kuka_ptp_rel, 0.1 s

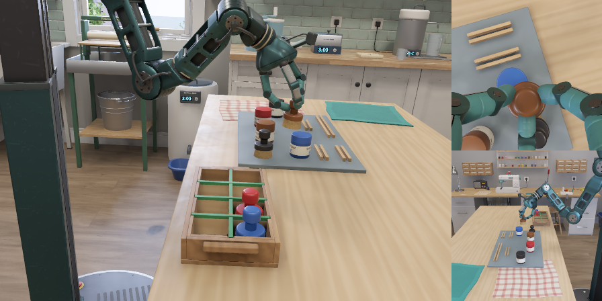R joints 43 17 119 39 -89 120, 474 -265 1028, 38 -28 -88, -87 -44 -23, 23, tips 0 -21 152, 18 10 153, -15 9 152. Torso joints 734. Base. Camera 36 -1094 1251, 30 89 -35, 95 -30 4

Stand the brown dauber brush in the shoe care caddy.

PTP_REL {A1 2.88, A2 0.04, A3 -0.10, A4 0.19, A5 -0.04, A6 -0.29}
GRIP(7.7)
